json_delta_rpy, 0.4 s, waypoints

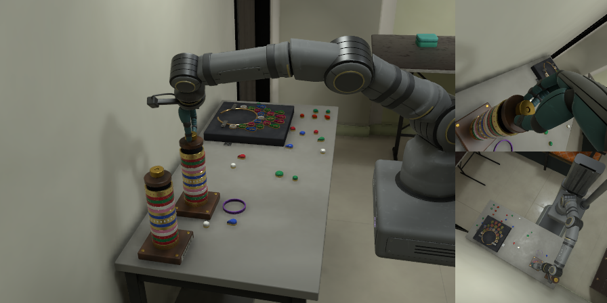R 614 27 213, 0 0 -100, 27 -96 0, 26, tips 13 20 105, 18 58 105, 3 58 106. Base. Camera 262 980 709, 23 -85 -48, -97 -24 -4

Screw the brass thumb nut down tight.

{"arm": {"position": {"x": -3.1, "y": 0.8, "z": -1.7}, "rotation": {"roll": 0.6, "pitch": 0.2, "yaw": 55.0}, "grip": 0.49, "thumb": {"thumb_x": -0.6, "thumb_y": -6.5, "thumb_z": 0.0}, "index": {"index_x": 0.0, "index_y": 6.0, "index_z": 0.0}, "middle": {"middle_x": 0.0, "middle_y": 6.8, "middle_z": 0.1}}, "base": {"forward": 0.2, "left": 0.0, "turn_left": 0.0}}
